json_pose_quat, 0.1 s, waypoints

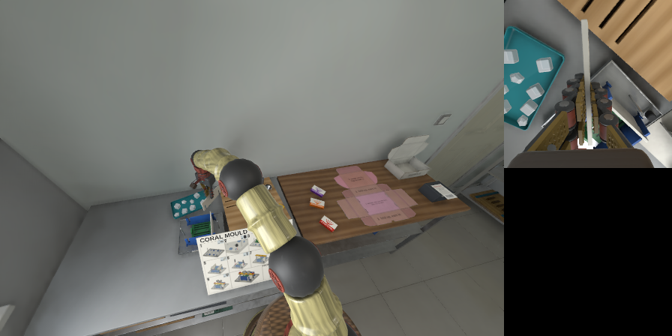R 691 358 1027, 0 -1 -100, -58 -81 0, 5. Base. Camera 63 188 1833, 71 -8 -70, -10 -99 0
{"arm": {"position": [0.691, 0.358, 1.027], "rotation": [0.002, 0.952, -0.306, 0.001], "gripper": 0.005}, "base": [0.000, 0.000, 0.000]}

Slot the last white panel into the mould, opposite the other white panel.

{"arm": {"position": [0.616, 0.416, 1.027], "rotation": [0.002, 0.991, -0.133, -0.004], "gripper": 0.000}}
